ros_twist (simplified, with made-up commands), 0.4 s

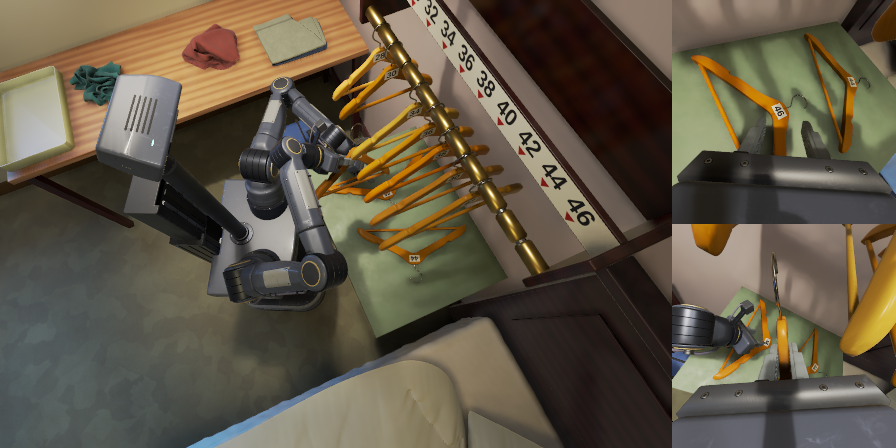R 375 157 1117, 70 29 -65, 65 -63 43, 14. L 464 247 858, 64 -26 -72, -18 -97 18, 50. Base. Camera 391 -331 1966, -5 32 -95, 100 3 -4

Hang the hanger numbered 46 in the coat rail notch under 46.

right_twist: {linear: {x: 0.011, y: 0.059, z: 0.189}, angular: {x: 0.62, y: 0.00, z: -0.33}}
right_gripper: {position: 0.000}
left_twist: {linear: {x: -0.080, y: -0.024, z: -0.031}, angular: {x: 0.20, y: -0.29, z: 0.16}}
left_gripper: {position: 0.050}
cmd_vel: {linear: {x: 0.000, y: 0.000}, angular: {z: 0.000}}
